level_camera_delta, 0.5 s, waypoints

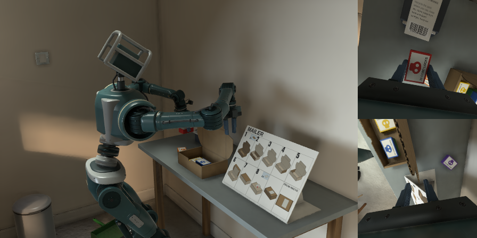R 233 583 1710, 5 100 -7, 87 -1 49, 33. L 21 685 2090, 19 97 12, 54 0 -84, 49. Base. Camera 811, -1 29 96, 100 3 0

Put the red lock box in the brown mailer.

R500500500 L498514329500504499495 B500500500
